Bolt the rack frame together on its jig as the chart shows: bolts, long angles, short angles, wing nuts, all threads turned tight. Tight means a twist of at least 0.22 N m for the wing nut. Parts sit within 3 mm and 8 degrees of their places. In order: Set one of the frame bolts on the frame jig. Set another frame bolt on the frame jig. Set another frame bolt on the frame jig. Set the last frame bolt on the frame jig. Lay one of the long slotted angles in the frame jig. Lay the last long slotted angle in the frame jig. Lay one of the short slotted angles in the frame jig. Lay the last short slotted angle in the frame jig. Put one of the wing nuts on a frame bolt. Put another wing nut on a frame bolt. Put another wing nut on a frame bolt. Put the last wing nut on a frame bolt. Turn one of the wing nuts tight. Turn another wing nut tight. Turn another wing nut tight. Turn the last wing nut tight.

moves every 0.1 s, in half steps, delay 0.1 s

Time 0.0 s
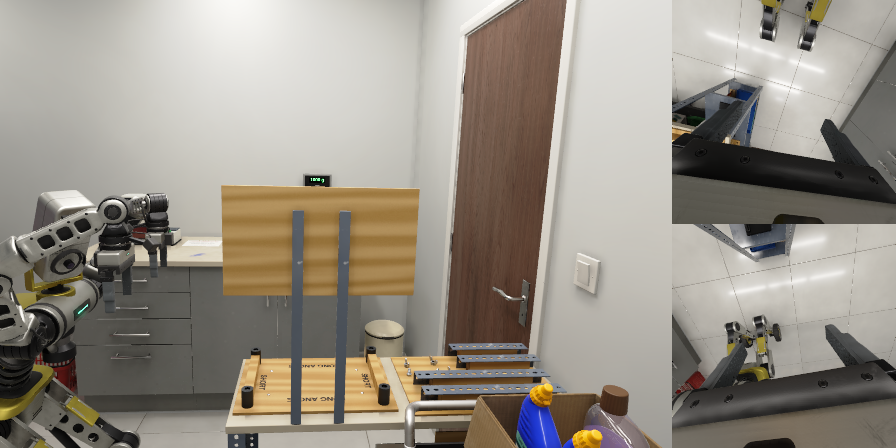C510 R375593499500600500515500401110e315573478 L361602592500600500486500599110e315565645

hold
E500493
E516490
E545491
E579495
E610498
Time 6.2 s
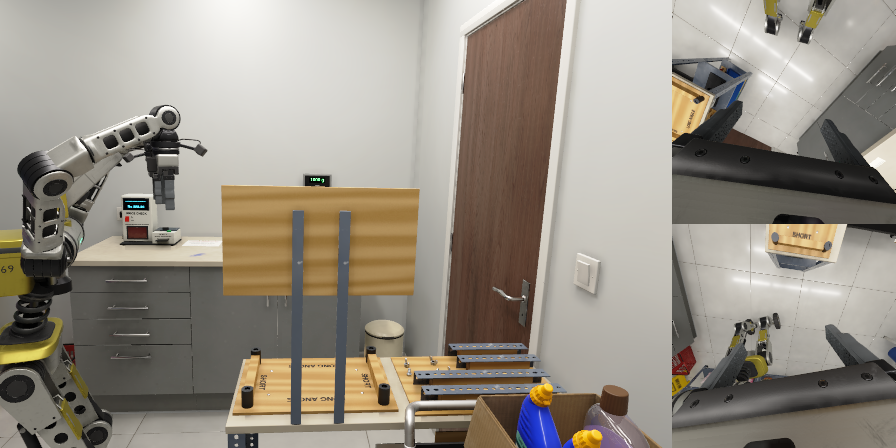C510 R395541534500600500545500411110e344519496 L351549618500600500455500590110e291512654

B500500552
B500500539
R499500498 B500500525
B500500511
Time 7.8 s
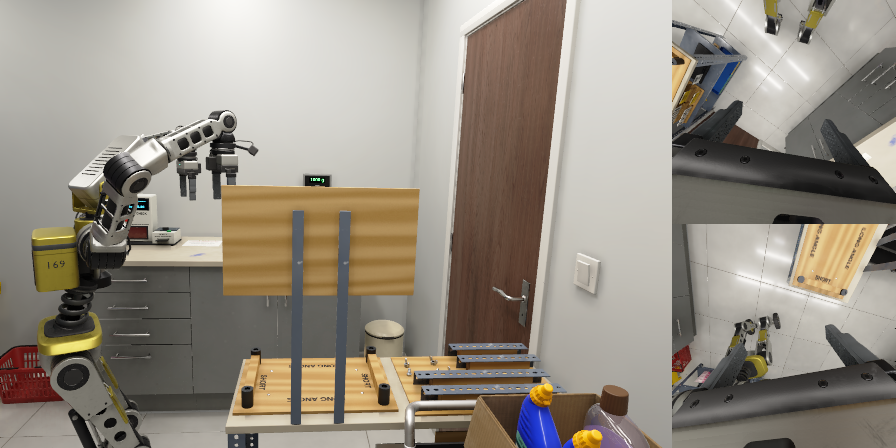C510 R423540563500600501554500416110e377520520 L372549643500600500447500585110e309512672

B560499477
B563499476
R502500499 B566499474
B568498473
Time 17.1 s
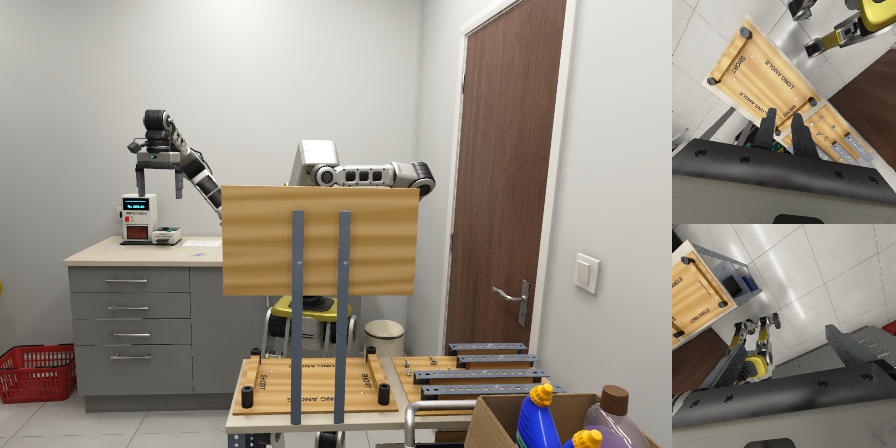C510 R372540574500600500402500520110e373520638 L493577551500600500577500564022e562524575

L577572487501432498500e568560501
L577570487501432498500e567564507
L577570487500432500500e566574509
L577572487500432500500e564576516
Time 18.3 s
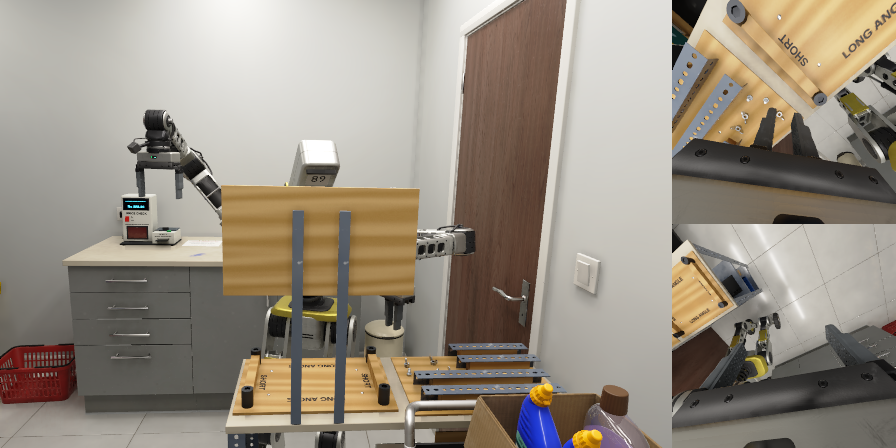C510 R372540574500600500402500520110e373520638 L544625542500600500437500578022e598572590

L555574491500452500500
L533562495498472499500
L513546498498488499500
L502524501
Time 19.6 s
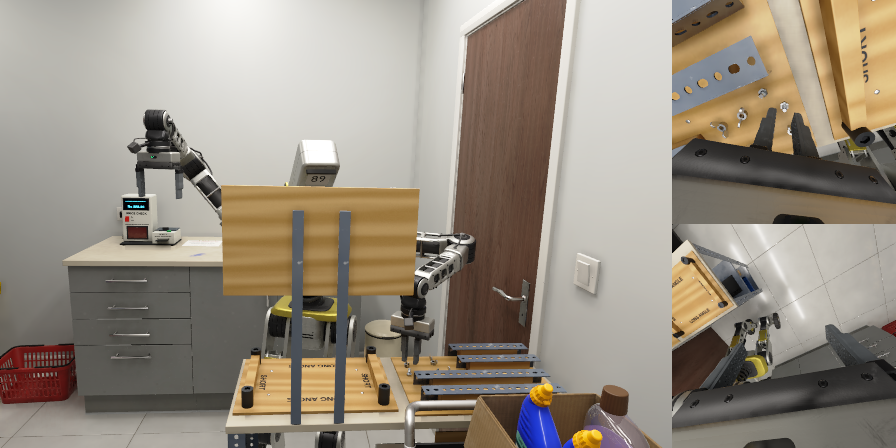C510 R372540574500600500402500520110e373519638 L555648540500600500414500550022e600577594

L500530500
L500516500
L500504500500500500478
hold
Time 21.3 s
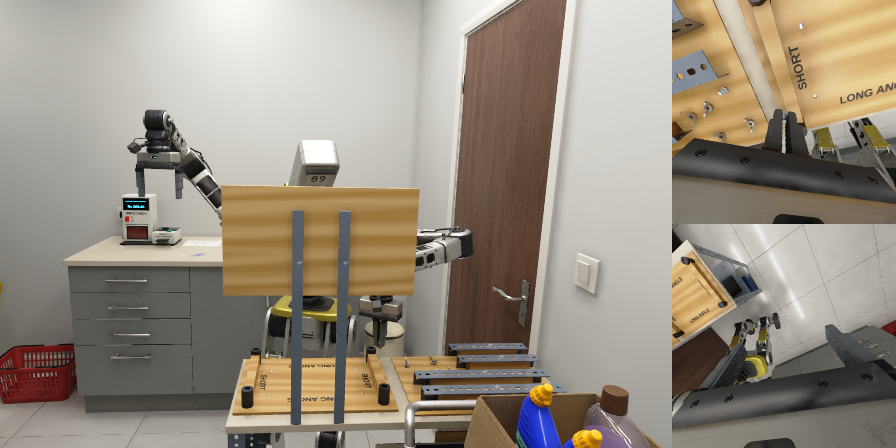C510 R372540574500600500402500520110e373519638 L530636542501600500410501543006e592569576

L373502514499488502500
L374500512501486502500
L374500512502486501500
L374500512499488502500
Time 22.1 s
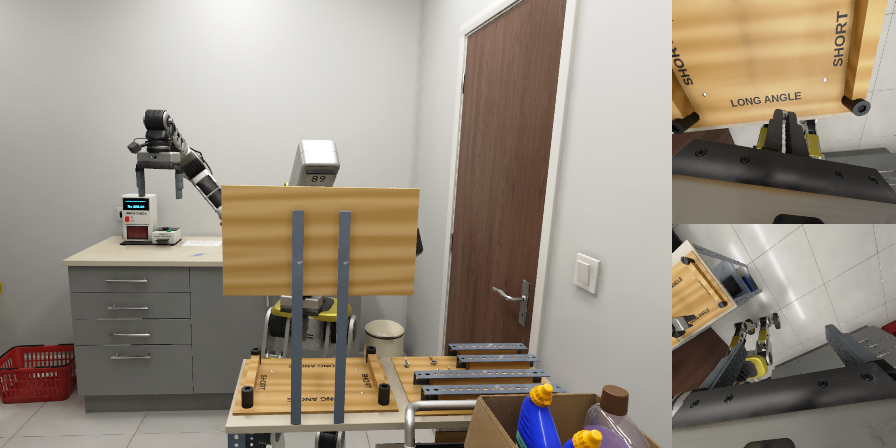C510 R372540574500600500402500520110e373520638 L475636548500600500403500526006e544562545

L384504513499488502500
L399512511499490502500
L436524505498494501500
L471532500
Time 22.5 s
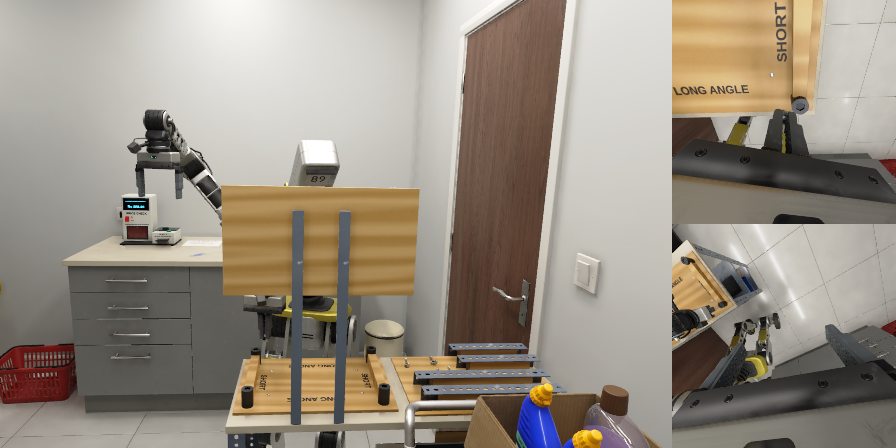C510 R372540574500600500402500520110e373520638 L449637551501600501401501517006e519564543

L492522498
hold
hold
hold
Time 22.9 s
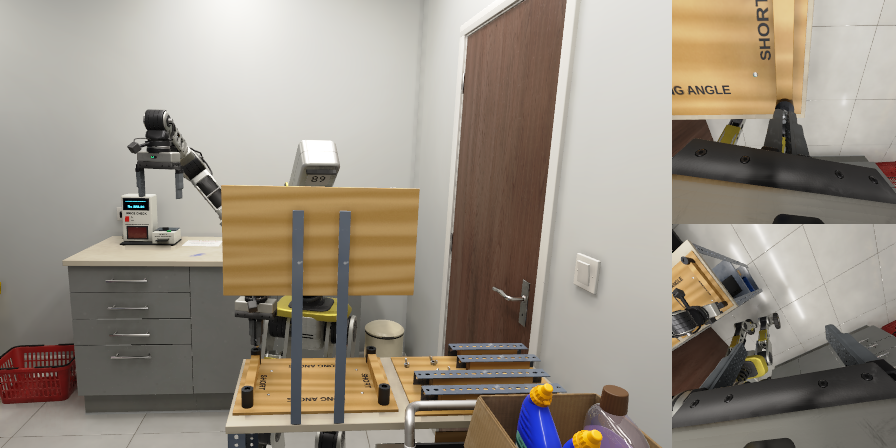C510 R372540574500600500402500520110e373520638 L446641551500600500401500516006e515567544

hold
hold
L502500499
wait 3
L496506499
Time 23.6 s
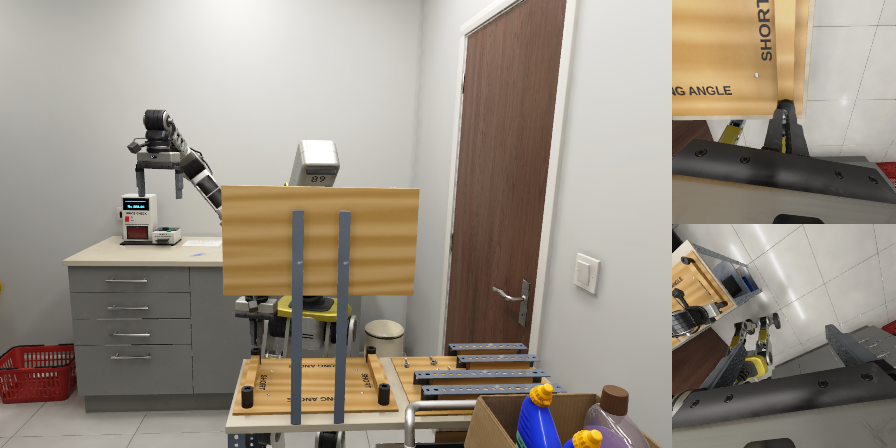C510 R372540574500600500402500520110e373520638 L446641551500600500401500516006e515567544

L495512496500498500500
L497516497
L498514499
hold
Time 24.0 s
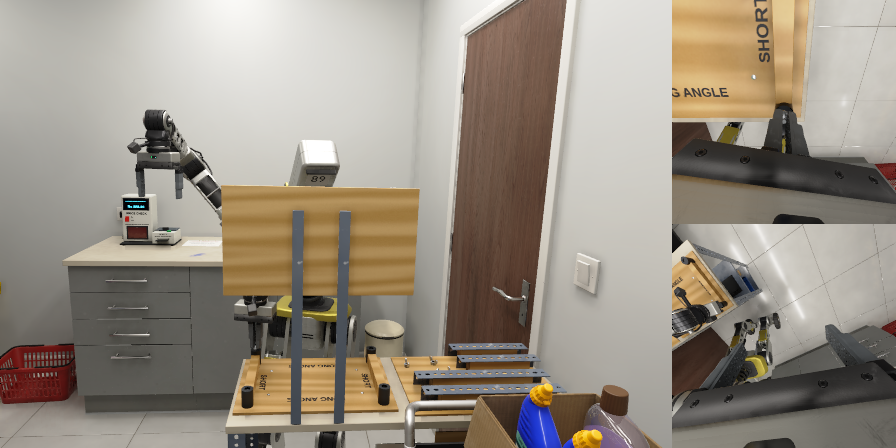C510 R372540574500600500402500520110e373520638 L445644550500600500401500515006e514568544

L500504500
hold
hold
L500502500500500500514
hold
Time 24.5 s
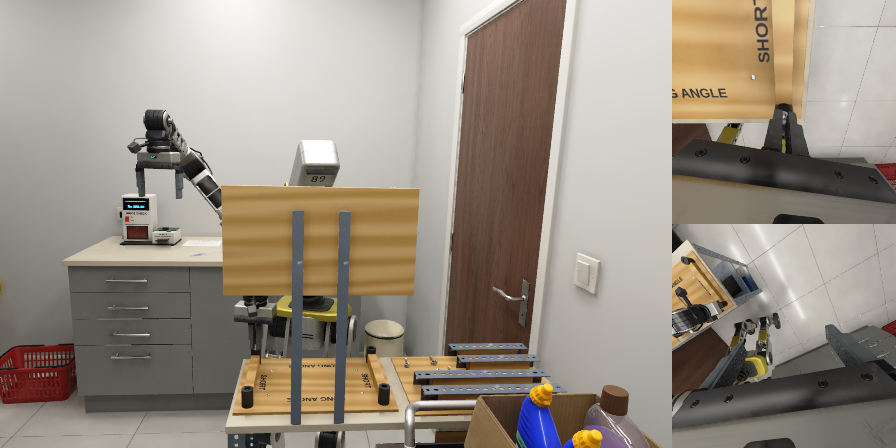C510 R372540574500600500402500520110e373520638 L445645550500600500401500515006e514569544

hold
hold
L500490500
L502472501
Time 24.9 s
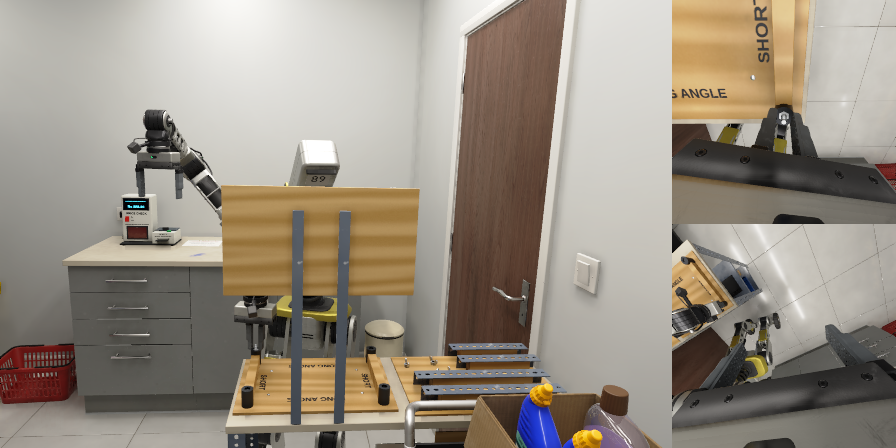C510 R372540574500600500402500520110e373520638 L445645550500600500401500515020e514569544

L521460500
L553460496500500500497
L585470493502498501500
L609484492
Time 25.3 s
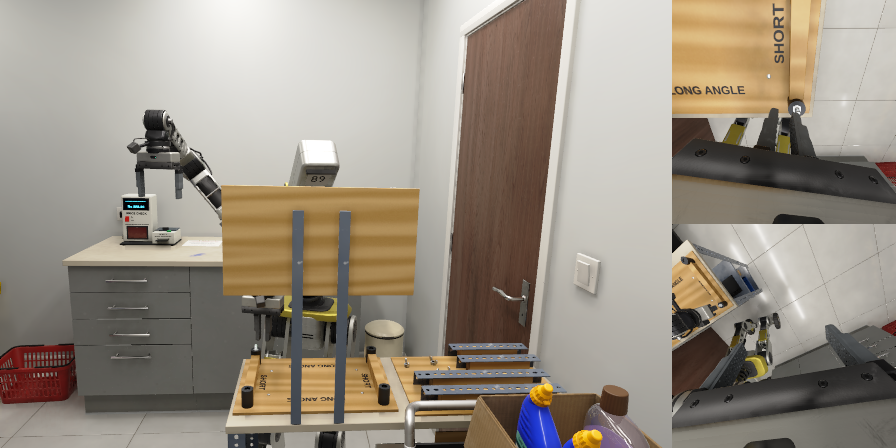C510 R372540574500600500402500520110e373520638 L453637550500600499401500515017e520564543

L621496491501498498500
L623500492501498498500e619490520
L623502493501498498500e620494530
L623502492500498500500e621500543
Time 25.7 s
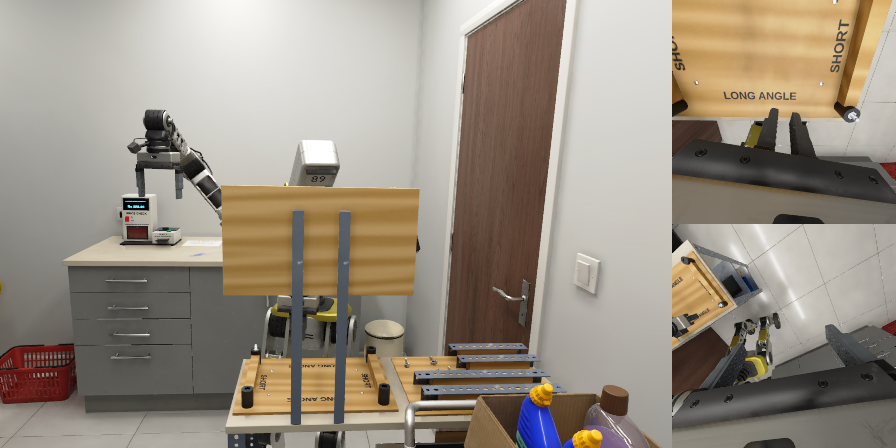C510 R372540574500600500402500520110e373520638 L479636548500600500401500514017e546562545

L623500492501498498500
L623500492501498498500
L623500492501496498500
L626500490
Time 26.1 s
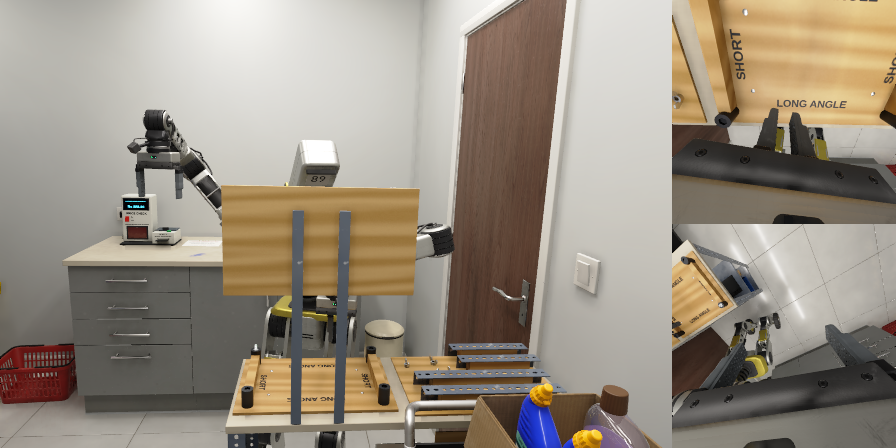C510 R372540574500600500402500520110e373520638 L506636546500600500401500512017e572563557

L626500490500498500500
L624500490500498500500
L624500490
L624500490501498498500
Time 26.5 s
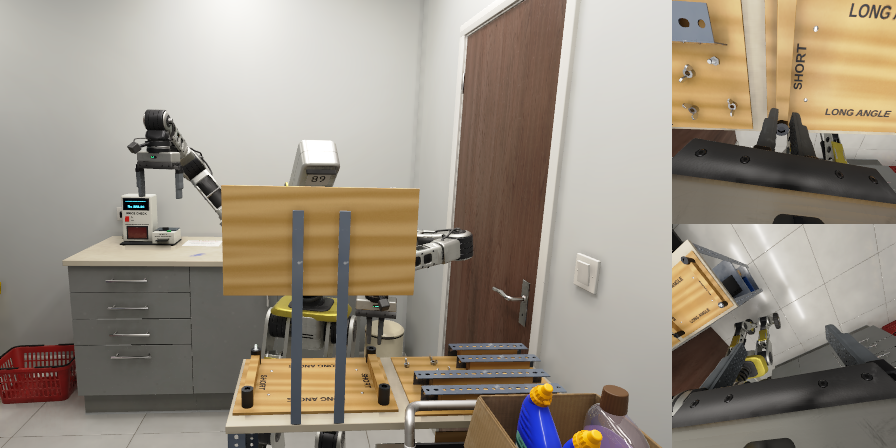C510 R372540574500600500402500520110e373520638 L533636544499600500401499510017e593571579

L626500490501496498500
L626500490
L626500490499498498500
L624500490499498498500e508530560
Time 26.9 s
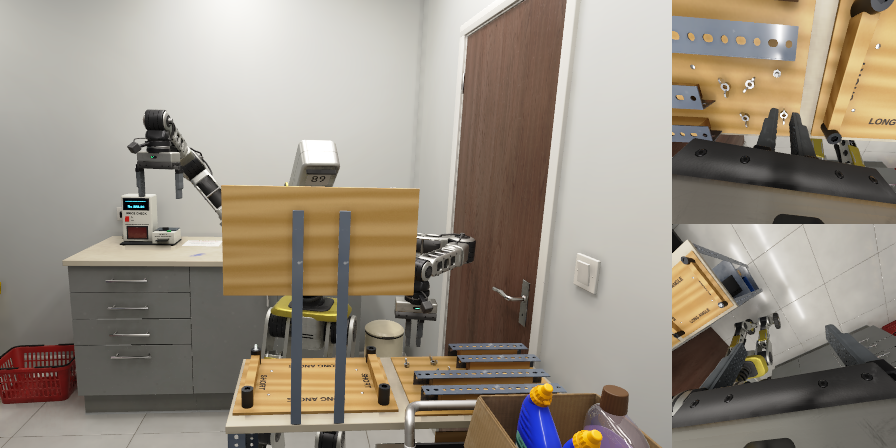C510 R372540574500600500402500520110e373520638 L560636542499600500400499508017e602579599

L624500490501498498500e505528547
L624500490501498498500
L626500490501496498500
L626500490
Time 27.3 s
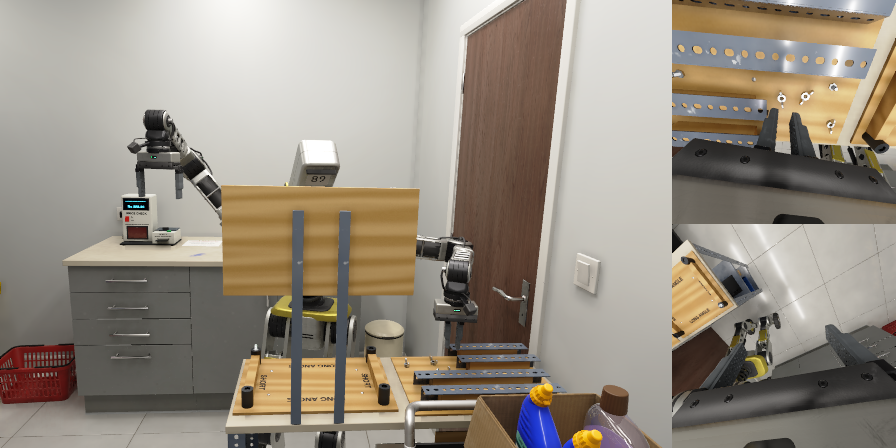C510 R372540574500600500402500520110e373520638 L587636541500600500400500507017e603584610

L624500490e499502502
L624500490499498498500e499500487
L624498488e499490475
L624498488499498498500e498480462
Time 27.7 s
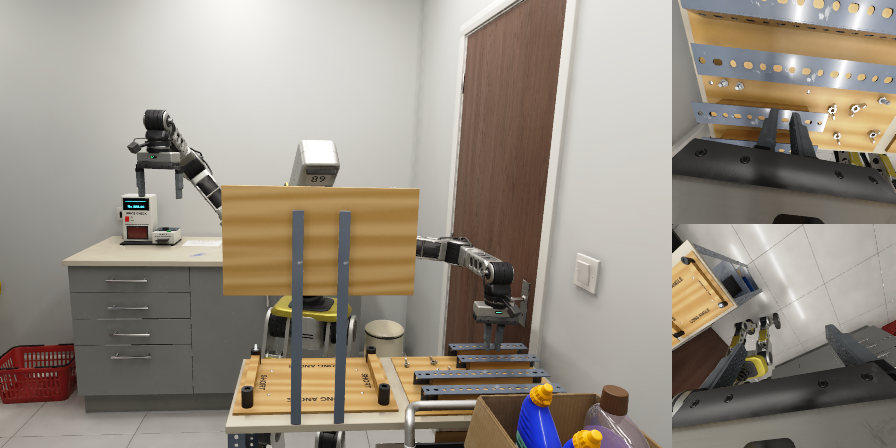C510 R372540574500600500402500520110e373520638 L614636539499600500400499505017e603584611

L616504487499498498500e495476451
L603516490501498498500
L574526490
L538534492499498498500
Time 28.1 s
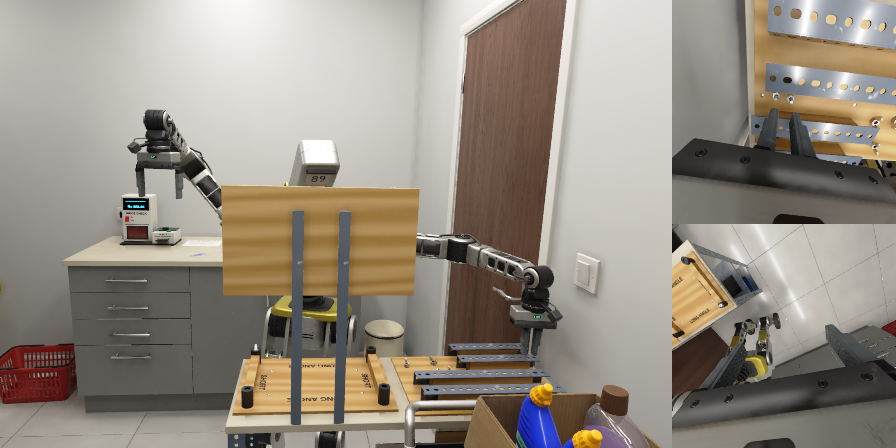C510 R372540574500600500402500520110e373519638 L638638538499600501400499503017e602580601

L512528495
L502514499
hold
L501500498
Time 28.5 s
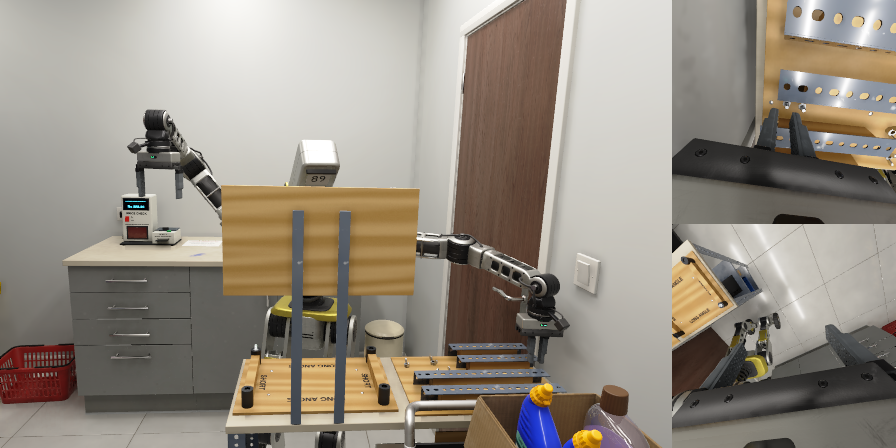C510 R372540574500600500402500520110e373519638 L641643537500600500400500503017e601578597

hold
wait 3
L496500499
hold
hold
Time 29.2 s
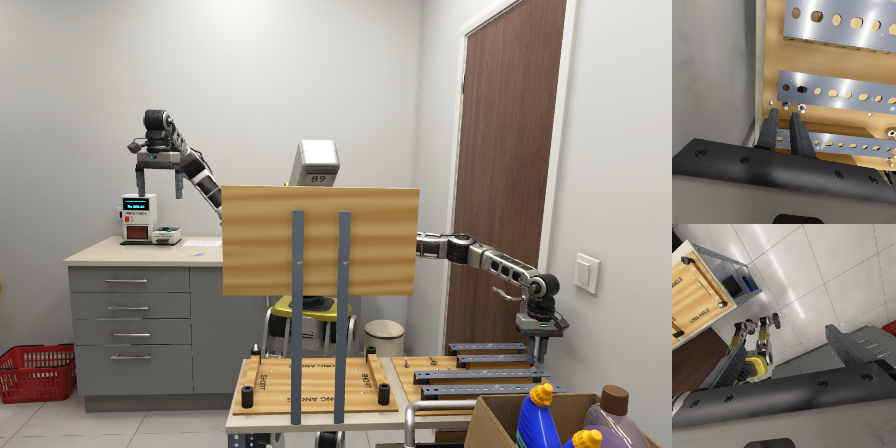C510 R372540574500600500402500520110e373519638 L640643537500600500400500503017e601578597

hold
L498512501
L495524503
L496538505
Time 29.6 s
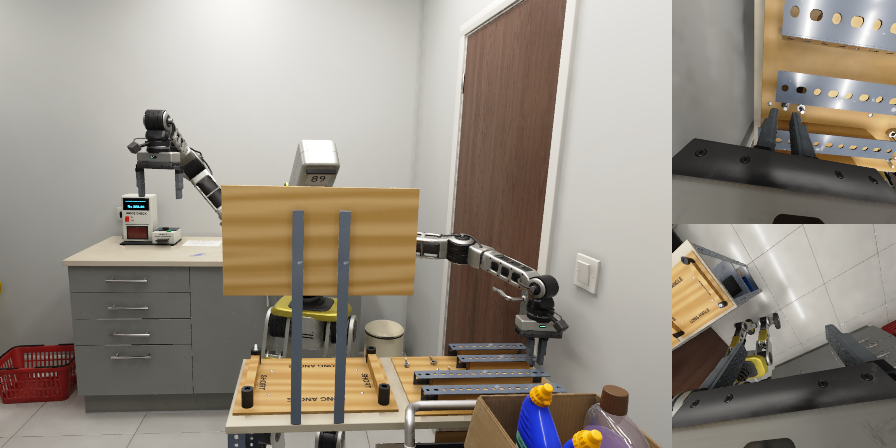C510 R372540574500600500402500520110e373519638 L640645537500600500400500503017e601578597

L499544504
L498540499
L499530498
L500516500
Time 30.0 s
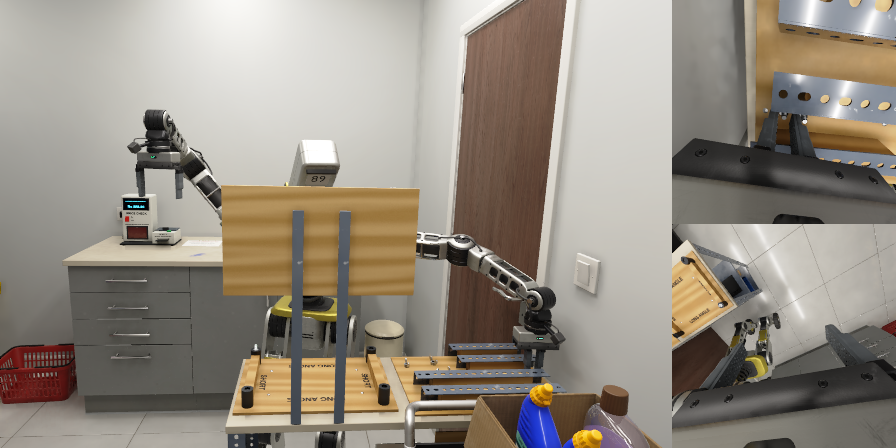C510 R372540574500600500402500520110e373519638 L639653537500600500400500503017e601579595

L500504500500500500483
hold
hold
hold
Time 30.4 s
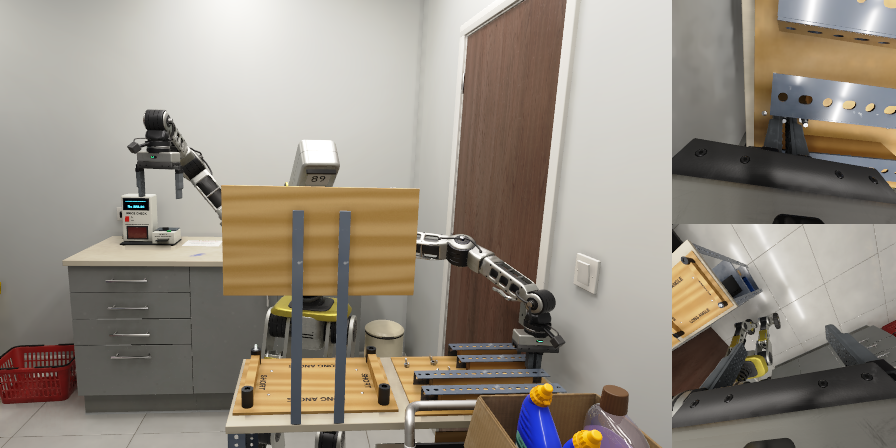C510 R372540574500600500402500520110e373519638 L639655537500600500400500503006e600579594

L500496500
L500482500
L500462500
L499432502
L491414508
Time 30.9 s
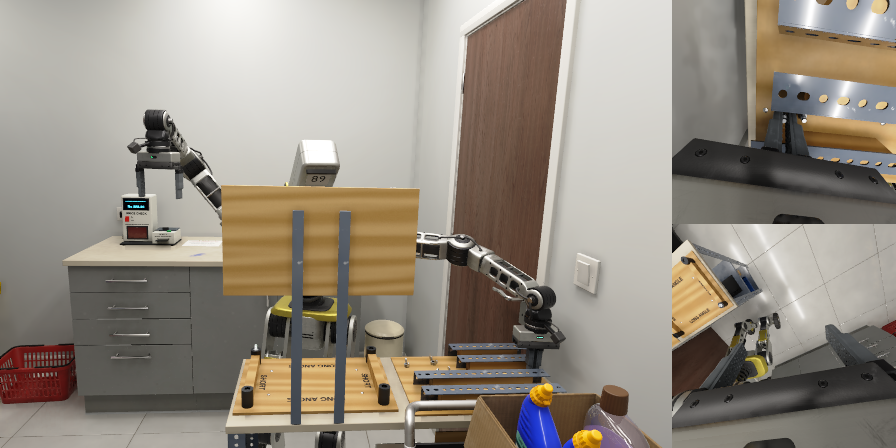C510 R372540574500600500402500520110e373519638 L639650537500600500400500503006e601579596

L465434529
L438462551
L411482541
L389494516501498502500
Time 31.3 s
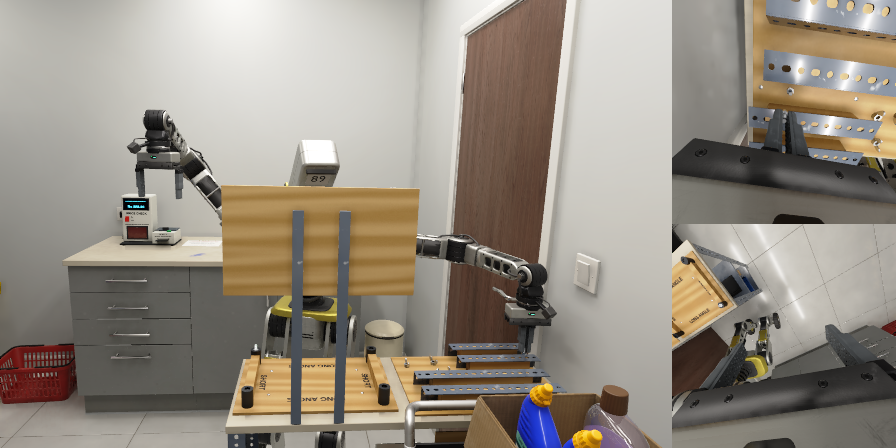C510 R372540574500600500402500520110e373519638 L632637543501600500400501503006e603582610

L375500493
L372502482501498502500e500500500
L374502476e500498479
L374502474499498502500e499492466
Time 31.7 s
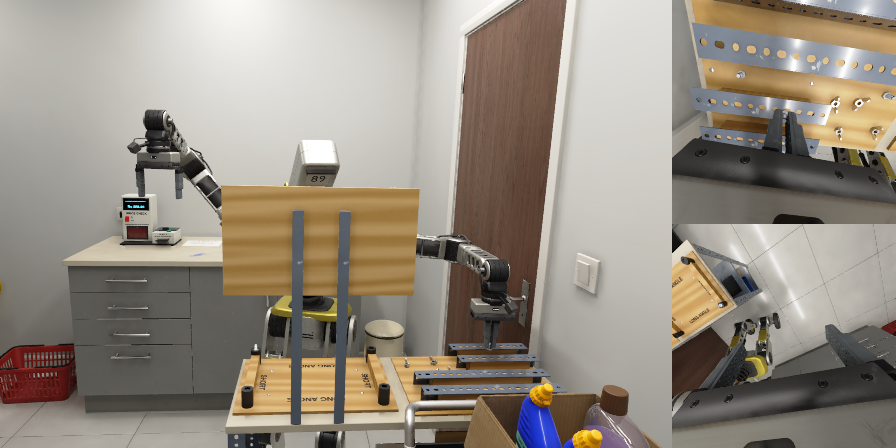C510 R372540574500600500402500520110e373520638 L607635543501600500400501501006e603584615

L372502474e498484456
L374502476501498502500e495484446
L376502477
L376500475500498500500
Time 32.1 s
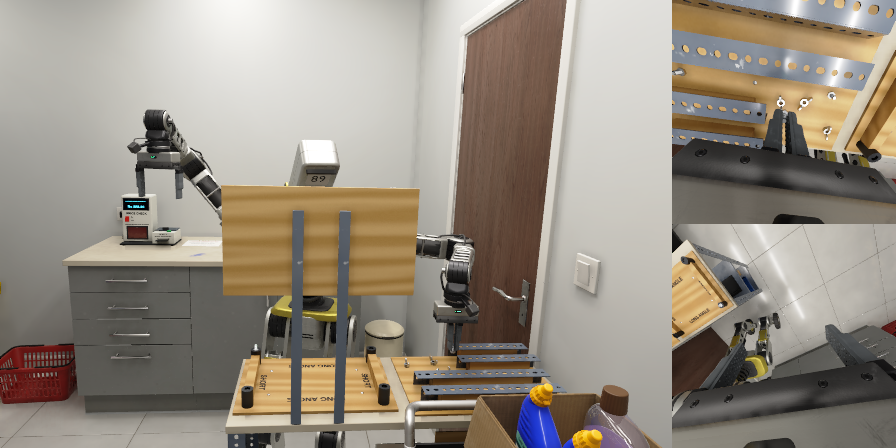C510 R372540574500600500402500520110e373519638 L580636538501600500400501500006e603581606

L376502477500498500500
L378500475499498502500
L378500475499498502500
L378500475
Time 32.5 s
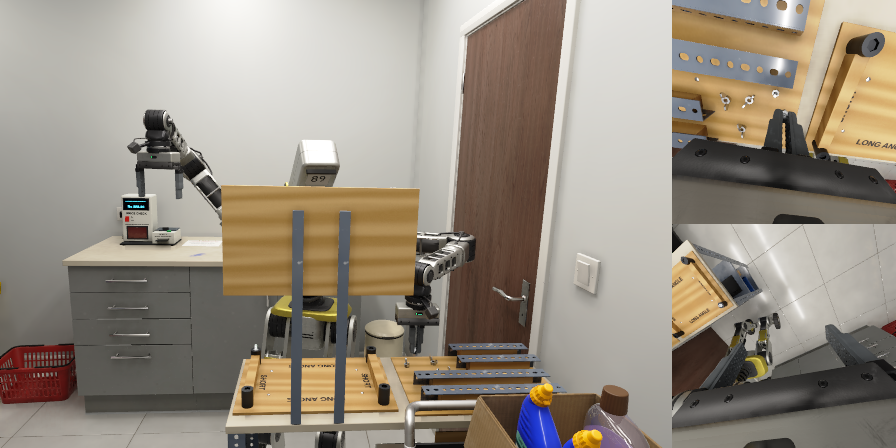C510 R372540574500600500402500520110e373519638 L553636532501600500400501499006e598575588

L378500475501498502500e440472406
L379500474499496502500e428470409
L379500474
L378500475500498500500
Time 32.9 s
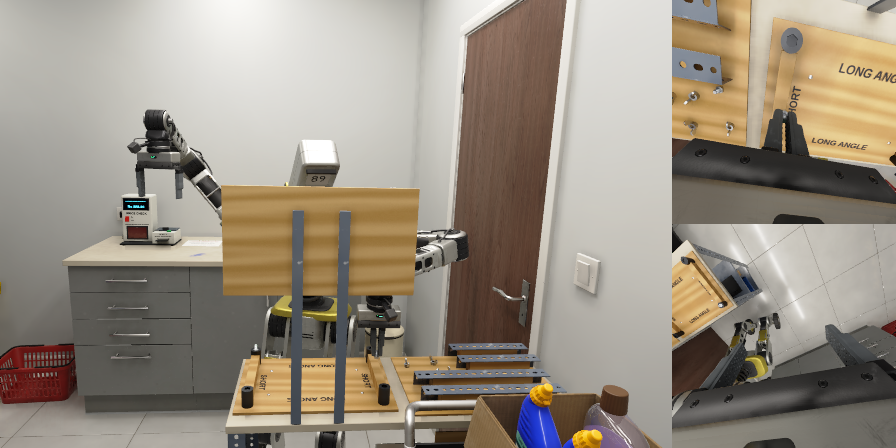C510 R372540574500600500402500520110e373520638 L527636527500600500400500497006e585569567

L378498475
L379500474
L378500475499498502500
L378500475
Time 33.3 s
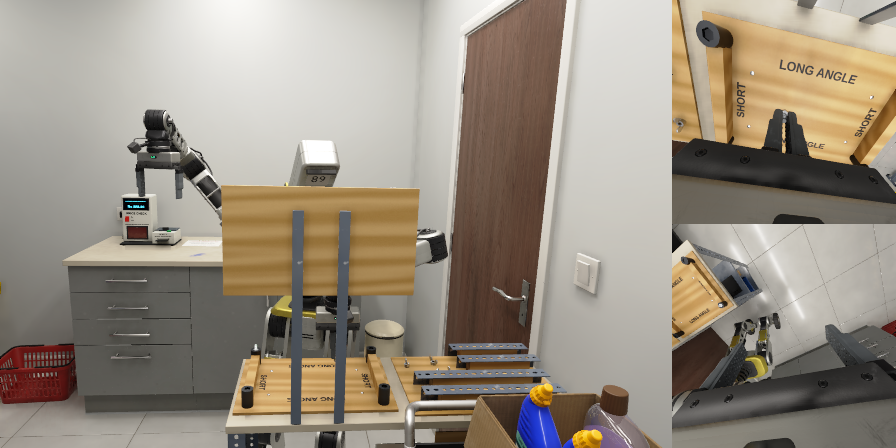C510 R372540574500600500402500520110e373520638 L500636521501600501400501496006e564567551

L378500475498498499500e385498465
L379500474498498499500e381502474
L383500464e379508486
L388500454499498502500
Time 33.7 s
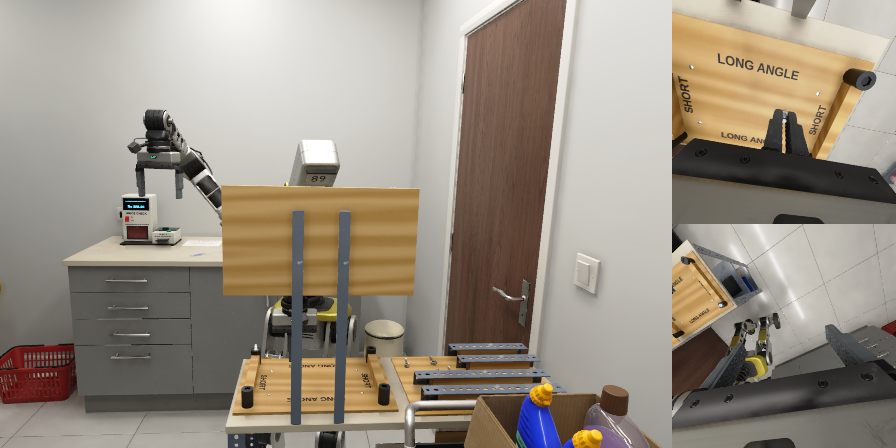C510 R372540574500600500402500520110e373519638 L473636516501600500400501494006e538567543

L410500443
L439504437
L461510439
L479522457
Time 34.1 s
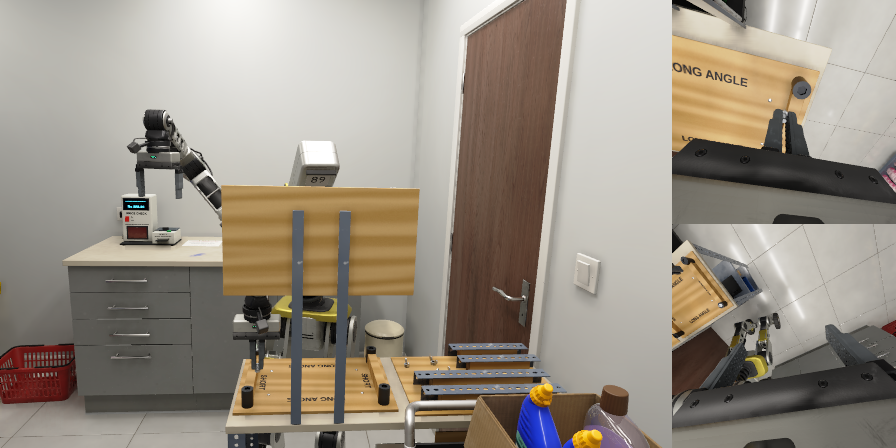C510 R372540574500600500402500520110e373520638 L453636505500600501400500493006e513572544

L493530475
L499520487
L501508496
L502500499
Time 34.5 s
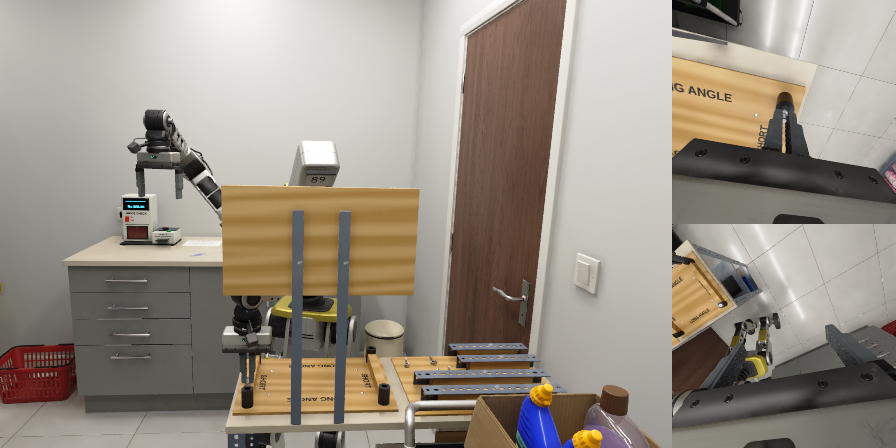C510 R372540574500600500402500520110e373520638 L450641499500600500400500493006e503578546

hold
hold
hold
L499506498500498500500
L497512497
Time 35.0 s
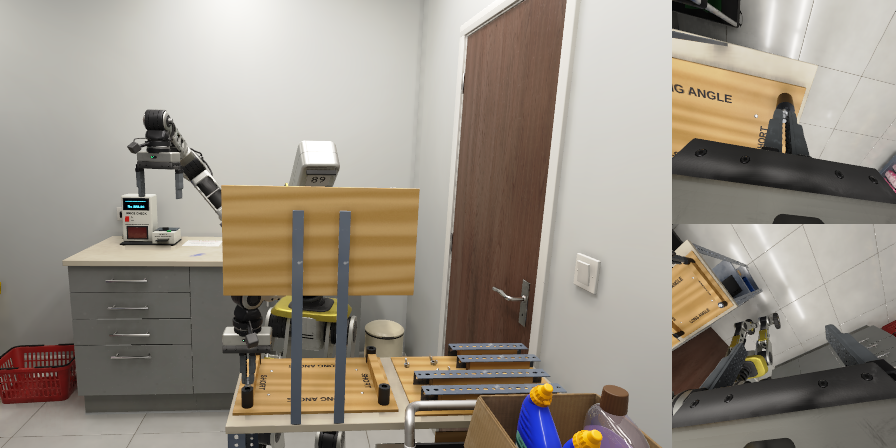C510 R372540574500600500402500520110e373520638 L450641499500600500400500493006e504578546

L498516499
L500514500
L500508500
hold
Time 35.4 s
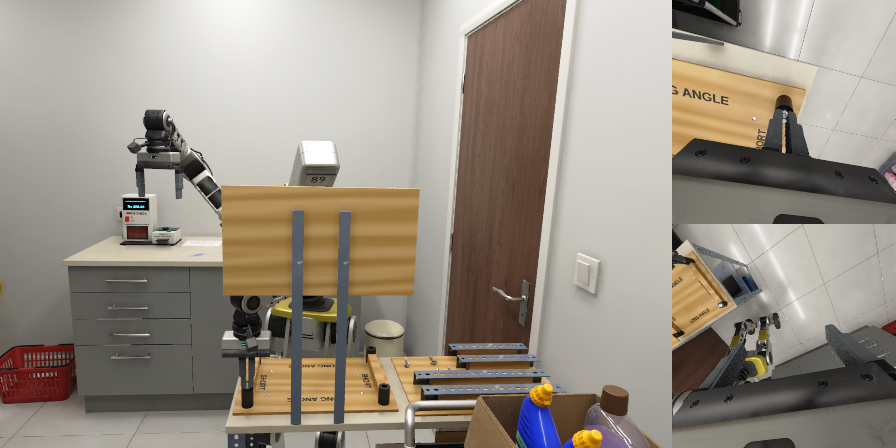C510 R372540574500600500402500520110e373520638 L449644498500600500400500492006e502579547

hold
L500500500500500500514
hold
hold
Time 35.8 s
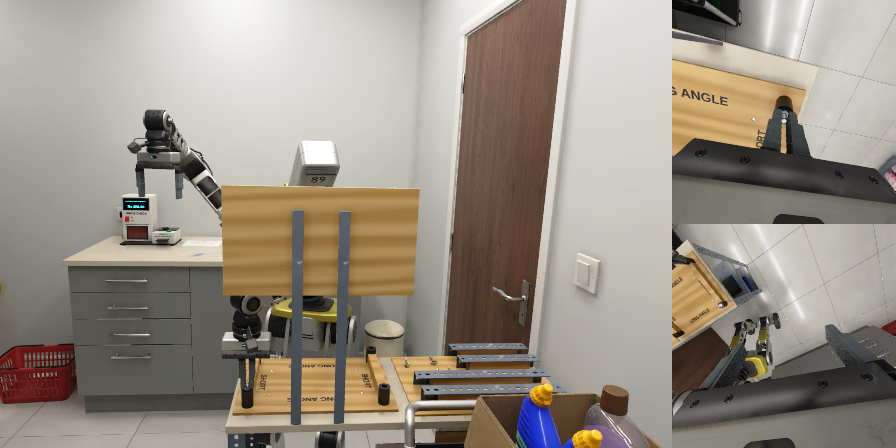C510 R372540574500600500402500520110e373520638 L449644498500600500400500492020e502580547

hold
L500498500
L500482500
L503464505
L516464523
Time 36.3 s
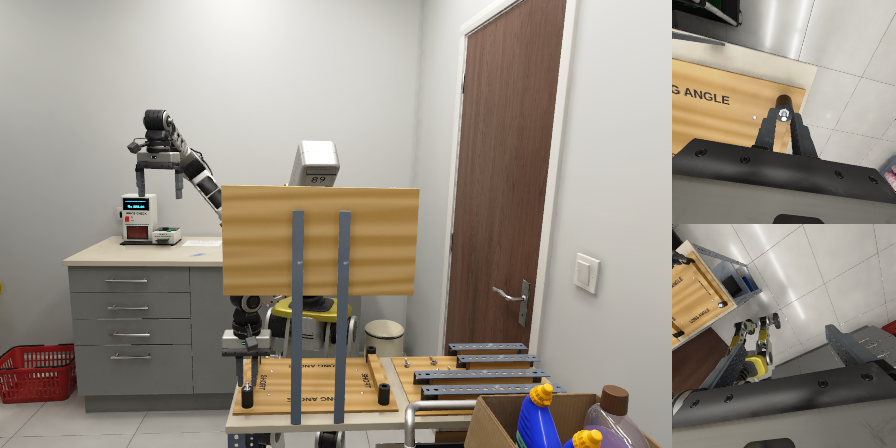C510 R372540574500600500402500520110e373520638 L450642498500600500400500492020e502579547

L533472543
L552478550
L581488550
L608498545
